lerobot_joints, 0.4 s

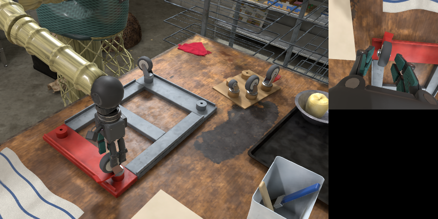R joints 130 70 33 73 -73 -76 -73, 706 -802 144, 0 -1 -100, -93 38 0, 56. Torso joints 689. Base. Camera 1150 -1323 876, -36 69 -63, 87 49 4
{"j1.pos": 130.0, "j2.pos": 69.7, "j3.pos": 32.8, "j4.pos": 73.4, "j5.pos": -73.4, "j6.pos": -76.0, "j7.pos": -72.8, "grip.pos": 50, "t1.pos": 689.4, "forward.pos": 0.0, "left.pos": 0.0, "turn_left.pos": 0.0}

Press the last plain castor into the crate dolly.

{"j1.pos": 133.2, "j2.pos": 68.6, "j3.pos": 32.3, "j4.pos": 75.5, "j5.pos": -73.4, "j6.pos": -78.3, "j7.pos": -70.0, "grip.pos": 50, "t1.pos": 689.4, "forward.pos": 0.0, "left.pos": 0.0, "turn_left.pos": 0.0}
